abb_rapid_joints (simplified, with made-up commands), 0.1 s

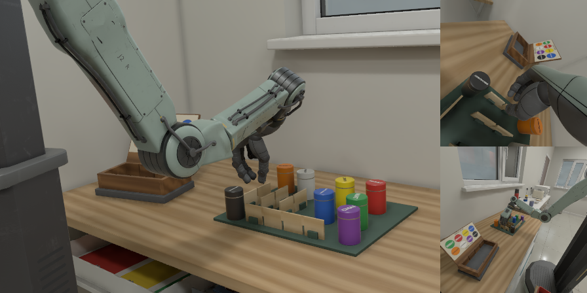R joints 20 23 84 38 -98 -88, 636 -68 885, 17 -5 -98, 28 96 0, 18, tips 20 38 149, 31 75 150, 8 74 150, -14 48 80. Torso joints 692. Base. Camera -542 -577 1274, 87 44 -23, 43 -90 -8
MoveAbsJ [19.7,23.3,84.1,37.8,-98.0,-88.5], v10, fine, tool0;
g_MoveTo 17.5;
Set_thumb [19.8,37.9,148.8];
Set_index [30.8,74.8,150.1];
Set_middle [8.1,74.2,149.9];
Set_ring [-13.7,48.2,79.7];
Set_torso [692.3];
Set_base [0.0,0.0,0.0];

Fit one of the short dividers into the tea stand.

MoveAbsJ [19.8,22.9,82.8,37.7,-96.7,-89.6], v60, fine, tool0;
g_MoveTo 17.2;
Set_thumb [19.9,38.1,148.7];
Set_index [30.9,74.6,149.2];
Set_middle [8.1,73.3,149.9];
Set_ring [-13.7,48.2,79.1];
